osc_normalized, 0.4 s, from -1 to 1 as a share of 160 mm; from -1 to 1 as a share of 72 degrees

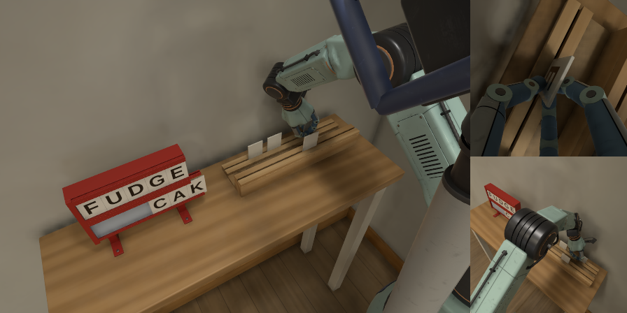R 556 57 43, 11 -44 -89, -97 -23 0, 4, tips 0 -12 147, 7 5 147, -8 5 147. Base. Camera -154 444 765, 67 -14 -73, -25 -97 -5

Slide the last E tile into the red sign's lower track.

[0.000, 0.000, 0.049, 0.000, 0.000, 0.000, 0.92, 0.000, 0.095, -0.052, -0.111, -0.062, -0.079, 0.109, -0.067, -0.086, 0.000, 0.000, 0.000]
